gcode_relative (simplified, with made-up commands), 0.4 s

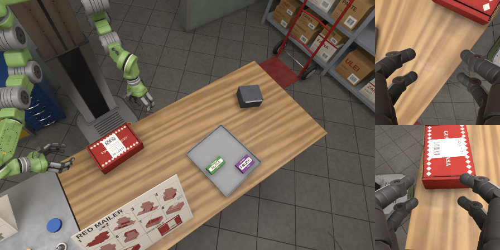R 536 -283 1028, 0 77 -64, 100 -1 0, 60, tips 18 -38 147, 18 38 147, -18 38 147, -18 -38 146. L 532 119 1022, 34 -6 -94, -88 -39 -29, 60, tips 19 38 147, 18 -38 146, -18 -38 146, -18 37 147. Base. Camera 1121 -128 2009, -34 32 -88, 63 77 4

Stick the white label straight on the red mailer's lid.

T1 G91 G1 X0.4 Y-0.4 Z-0.3 A0.0 B0.0 C0.0 S60.6
T2 G91 G1 X0.5 Y0.4 Z0.7 A0.0 B0.0 C0.0 S60.1
